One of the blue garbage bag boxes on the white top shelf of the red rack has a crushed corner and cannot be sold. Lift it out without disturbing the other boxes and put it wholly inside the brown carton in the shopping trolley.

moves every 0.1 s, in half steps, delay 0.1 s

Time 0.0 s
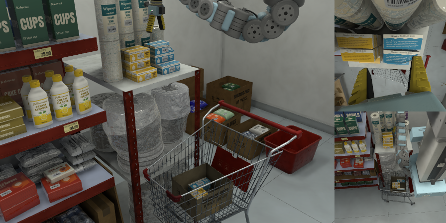C525 R479584689493600499554505584092e517529645

hold
B500496502
B500486505
B500473510
B500461516
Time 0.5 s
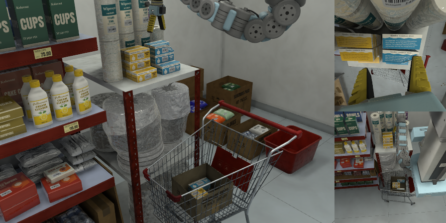C525 R481584690493600499554505584092e518529646

B499451520
B498444522
B497440524
B496440525
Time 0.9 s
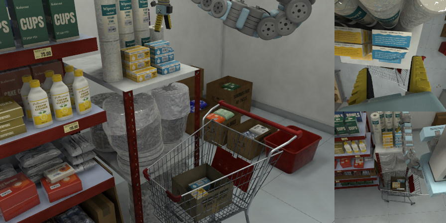C525 R490584695494600498548505588092e529529653

B495442524
B495448521
B495456518
B495466514
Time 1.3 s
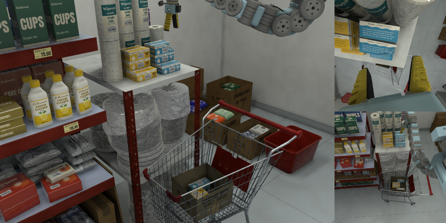C525 R502584700494600498542505591092e544529661

B497478509
B499491504
hold
hold
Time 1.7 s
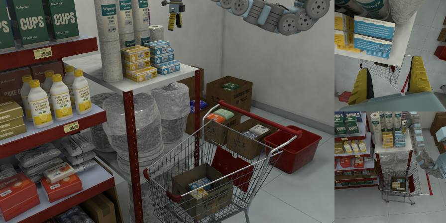C525 R505584701494600498540505592092e550529664

hold
hold
hold
R490504496499486510496
R477510492499470521489
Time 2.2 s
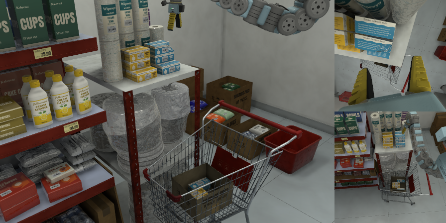C525 R505584701494600498540505592092e549529664

R470514487499458530500
R465514487499452535493
R462514484497448540500e524552516
R462514484497446540493
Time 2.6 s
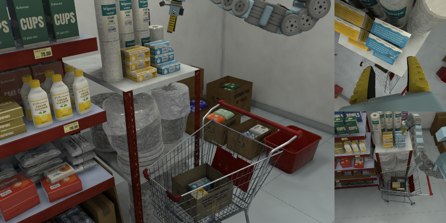C525 R499587698475596491509511599075e554533663

R463518486499446538500
R462516482496448538493
R466514486496450538500
R469512486497452537495
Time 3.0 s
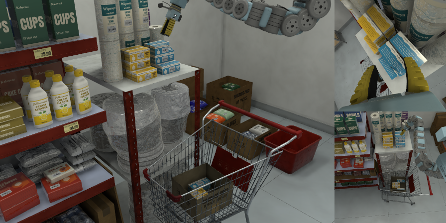C525 R490590695456586474466510593062e558540670

R473508490497462531500
R484506493497474520500
R492502497499486513500
R496500499499494507500
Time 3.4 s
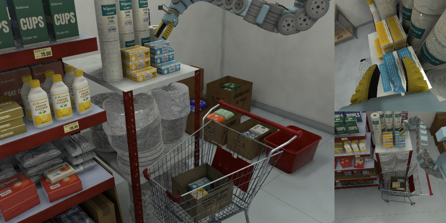C525 R485593692449575458438502579058e559541679

R497500500e496554501
Re497554497
hold
hold
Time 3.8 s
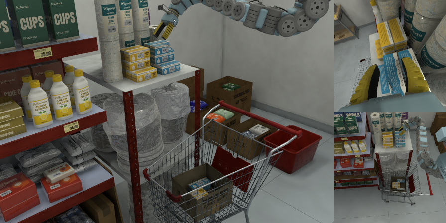C525 R484593692447573457437500577058e559547680

hold
hold
hold
R500502500
hold
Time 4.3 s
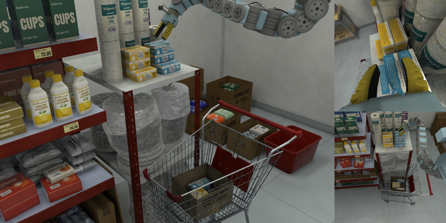C525 R484593692447573457436500577058e559548680

hold
hold
R477506480501498499460
R453514462503498497460
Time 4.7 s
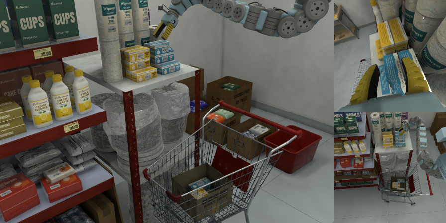C525 R483594692448573457436500577058e559548680

R443518452503498497460
R445518453503500497460
R455520463e470548482
R472526475e483562486
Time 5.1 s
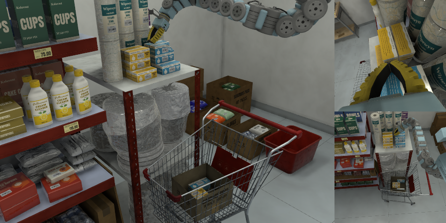C525 R471597681450575457435500576000e551546677

R487536487501500501500
R496528496
R514518511
R528508523500500500500
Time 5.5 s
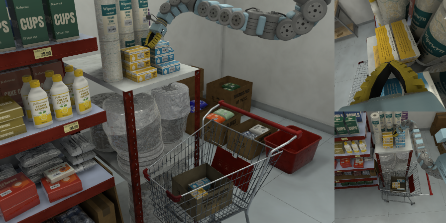C525 R469604679450575457435500576000e549556675

R534502531
R534502531
R535502530
R533498527499500499504
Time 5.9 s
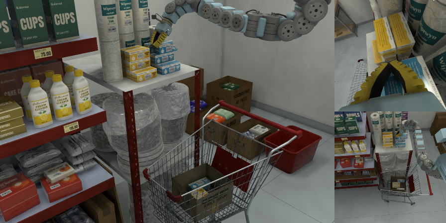C525 R477604686450575458435499576000e553558677

R524476521
R521454521501498499540
R540464537501498499540
R564488555500500497540
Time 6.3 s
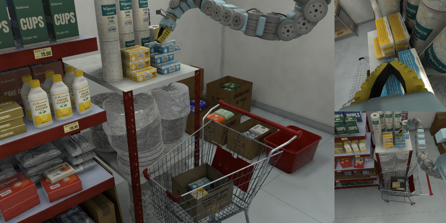C525 R483597691450576458435499576003e557555680

R574502565500500497540
R571506565501498499540
R559510554501498499527
R542512537
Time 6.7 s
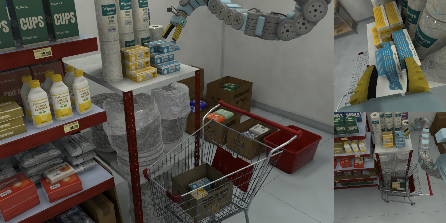C525 R499598705450576459435499576074e566555688

R524510521499500499500e513496513
R511506511
hold
hold
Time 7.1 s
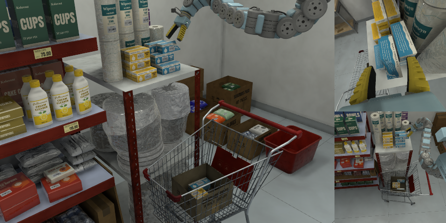C525 R503600709451576458435500576076e570555692

R500498500
hold
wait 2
R500498500
hold
